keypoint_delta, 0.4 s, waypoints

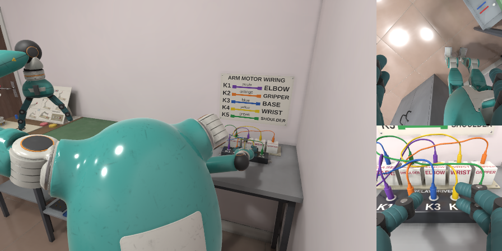R 297 545 1057, 34 20 92, 94 -4 -34, 41, tips 0 -30 145, 12 28 146, -12 29 147. L -510 274 763, 0 100 0, 91 0 42, 126, tips 0 75 145, 12 -74 147, -12 -74 147. Base. Camera 1453, 0 36 93, 100 1 0

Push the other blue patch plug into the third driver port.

R517429492495567474487570477t500501500i500500500m500499500 L500501500 B500500500
